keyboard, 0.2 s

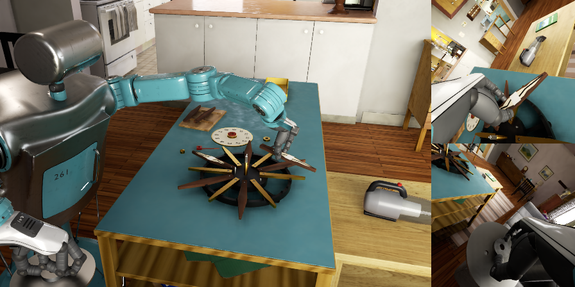R -268 492 444, 0 100 -1, 100 0 -3, 20, tips 16 22 107, 18 69 108, 6 45 62. L 194 514 920, -6 100 6, -61 1 -79, 7, tips 16 -31 124, 17 -63 125, 7 -44 63. Base. Camera 655, 1 47 88, 100 -1 0

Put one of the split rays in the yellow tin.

R> x15 L> x7 B -1 1 0.0
